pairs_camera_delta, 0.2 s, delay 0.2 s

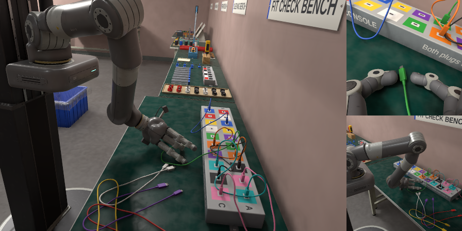R 31 118 1044, 79 48 37, 29 24 -93, 22, tips 0 -24 158, 30 124 157, 0 21 160, -30 125 157. Base. Camera 1280, 6 -92 -39

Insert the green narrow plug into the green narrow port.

position x=+0 y=+2 z=+0 rotation rx=-0.1 ry=+0.0 rz=+0.1 grip=-7 thumb thumb_x=+0 thumb_y=+4 thumb_z=+0 index index_x=+0 index_y=+0 index_z=+0 middle middle_x=+0 middle_y=-5 middle_z=+0 ring ring_x=+0 ring_y=+0 ring_z=+0 | base forward=+0 left=+0 turn_left=+0.0
